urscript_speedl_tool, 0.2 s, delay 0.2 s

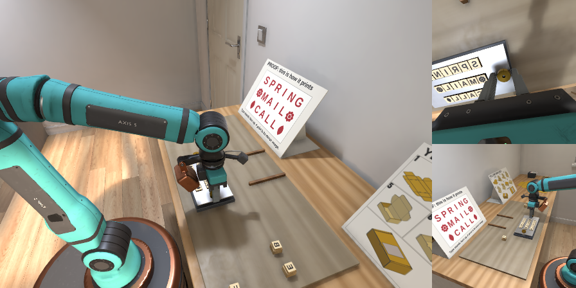R -19 543 496, 0 100 0, 29 0 -96, 33. Camera 1419, -1 58 81, 100 2 0

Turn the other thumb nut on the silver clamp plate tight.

speedl(in_tool([0.005, -0.003, 0.000, 0.00, 0.00, -1.94]), a=5)
rq_move(178)
